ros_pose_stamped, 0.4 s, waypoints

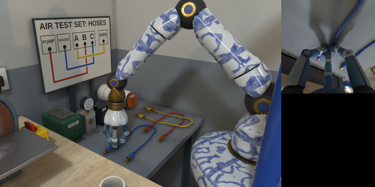R 413 315 17, -3 7 -100, -86 -50 -1, 8, tips 0 -14 148, 12 6 148, -7 5 149. Base. Camera -264 607 506, 80 -48 -36, -51 -86 1
pose: {position: {x: 0.4131, y: 0.3154, z: 0.0168}, orientation: {x: -0.866, y: 0.498, z: 0.030, w: 0.023}}
gripper: {position: 0.0081}
thumb: {thumb_x: 0.0000, thumb_y: -0.0143, thumb_z: 0.1484}
index: {index_x: 0.0117, index_y: 0.0062, index_z: 0.1477}
middle: {middle_x: -0.0073, middle_y: 0.0046, middle_z: 0.1490}
base: {forward: 0.0000, left: 0.0000, turn_left: 0.000}

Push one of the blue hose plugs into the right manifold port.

pose: {position: {x: 0.4131, y: 0.3154, z: 0.0248}, orientation: {x: -0.866, y: 0.499, z: 0.031, w: 0.021}}
gripper: {position: 0.0479}
thumb: {thumb_x: 0.0000, thumb_y: 0.0254, thumb_z: 0.1193}
index: {index_x: -0.0279, index_y: -0.0168, index_z: 0.1064}
middle: {middle_x: 0.0351, middle_y: -0.0199, middle_z: 0.1013}
base: {forward: -0.0001, left: -0.0001, turn_left: 0.000}
